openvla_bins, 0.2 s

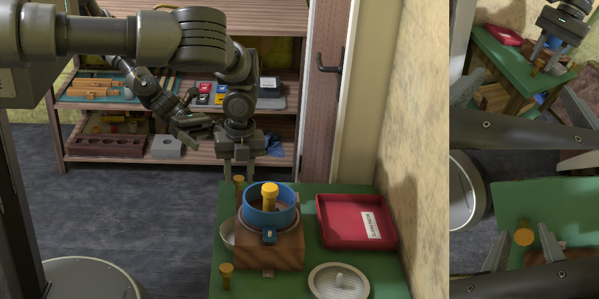R 33 70 1300, -1 85 52, 99 -6 11, 40. L -31 -19 1427, 63 48 -60, -74 15 -66, 110. Camera 793, 0 -85 -52

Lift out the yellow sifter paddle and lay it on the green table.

128 117 122 130 133 131 92 128 128 128 128 128 128 255
